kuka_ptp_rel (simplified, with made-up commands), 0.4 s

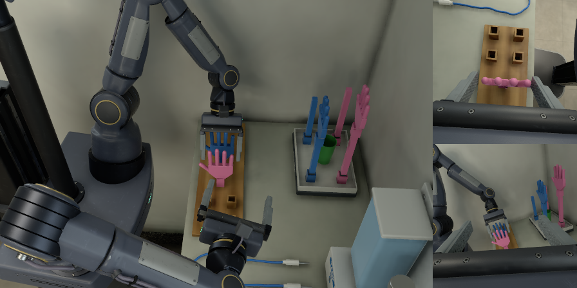R joints 16 24 6 100 62 84 68, 448 -97 367, -2 100 -7, 98 0 -21, 110. L joints 3 16 -17 125 26 43 -123, 353 196 142, 7 -53 -85, -99 -13 0, 88. Torso joints 581. Base. Camera 518 -654 1112, -14 67 -73, 98 20 -1

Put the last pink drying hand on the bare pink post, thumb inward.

R: PTP_REL {A1 0.02, A2 -0.03, A3 0.00, A4 0.05, A5 0.00, A6 0.01, A7 -0.03}
L: PTP_REL {A1 0.86, A2 1.83, A3 0.88, A4 0.59, A5 1.66, A6 -2.11, A7 -1.86}
